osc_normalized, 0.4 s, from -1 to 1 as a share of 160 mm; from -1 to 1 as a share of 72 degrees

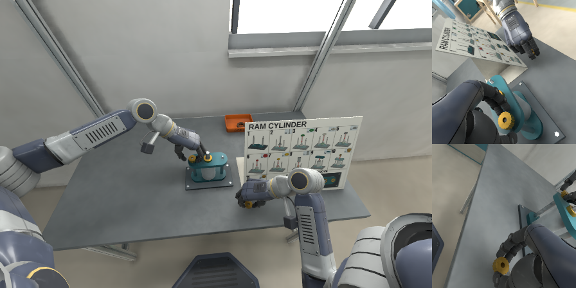R 314 -142 52, 0 0 -100, 33 94 0, 20, tips 14 29 124, 23 64 125, 6 64 125, -10 43 56, -22 42 51. L 463 56 153, 1 1 -100, 6 100 1, 33, tips 15 -23 124, 23 -71 125, 6 -70 125, -10 -40 63, -22 -40 56. Base. Head -5 50. Camera 109 -4 648, 64 -6 -77, -9 -100 0

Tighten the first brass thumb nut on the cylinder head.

[0.003, -0.004, -0.002, 0.000, 0.000, 0.000, 0.89, 0.000, 0.000, 0.000, 0.000, 0.000, 0.000, 0.000, 0.000, 0.000, 0.000, 0.000, 0.000, 0.000, 0.000, 0.000, 0.002, -0.007, -0.003, 0.002, 0.002, 0.462, 0.31, 0.000, 0.000, 0.000, 0.000, 0.000, 0.000, 0.000, 0.000, 0.000, 0.000, 0.002, 0.008, 0.001, -0.003, 0.010, 0.000, 0.000, 0.000, 0.000, 0.000]
